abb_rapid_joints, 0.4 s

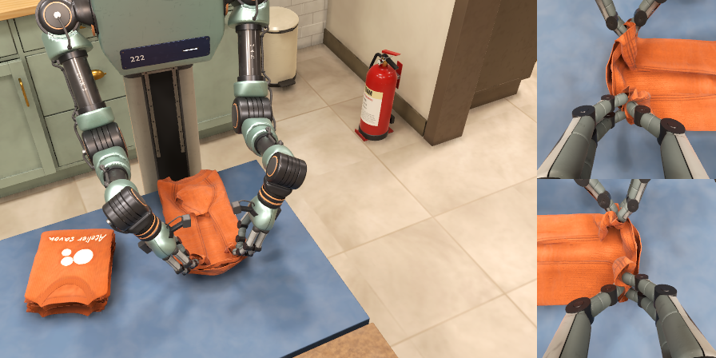R joints 33 -7 76 23 -103 10, 592 -72 59, 5 48 -87, 100 -1 5, 0, tips 0 -10 146, 12 2 147, -12 4 146. L joints 32 -10 77 21 -103 10, 584 54 57, 5 -48 -88, -100 -1 -5, 0, tips 0 8 146, 12 -6 148, -12 -6 147. Torso joints 691. Base. Camera 1493 -191 1162, -69 24 -68, 32 95 1
T_ROB_R: MoveAbsJ [33.2,-7.2,75.9,23.1,-102.8,9.6], vmax, fine, tool0;
T_ROB_R: g_MoveTo 0.0;
T_ROB_R: Set_thumb [0.0,-9.8,145.5];
T_ROB_R: Set_index [11.5,1.9,147.0];
T_ROB_R: Set_middle [-11.5,4.5,146.5];
T_ROB_L: MoveAbsJ [32.0,-9.7,77.1,20.6,-102.9,10.1], vmax, fine, tool0;
T_ROB_L: g_MoveTo 0.0;
T_ROB_L: Set_thumb [0.0,7.6,145.5];
T_ROB_L: Set_index [11.5,-6.4,147.6];
T_ROB_L: Set_middle [-11.5,-5.5,147.1];
Set_torso [691.4];
Set_base [0.0,0.0,0.0];

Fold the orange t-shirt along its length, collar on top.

T_ROB_R: MoveAbsJ [31.1,-6.6,80.0,25.7,-104.3,10.0], vmax, fine, tool0;
T_ROB_R: Set_thumb [0.0,4.5,138.3];
T_ROB_R: Set_index [11.5,-10.6,140.8];
T_ROB_R: Set_middle [-11.5,-6.3,141.3];
T_ROB_L: MoveAbsJ [30.0,-8.9,81.0,23.8,-104.2,10.7], vmax, fine, tool0;
T_ROB_L: g_MoveTo 0.1;
T_ROB_L: Set_thumb [0.0,-7.1,138.6];
T_ROB_L: Set_index [11.5,7.3,141.7];
T_ROB_L: Set_middle [-11.5,6.3,141.3];
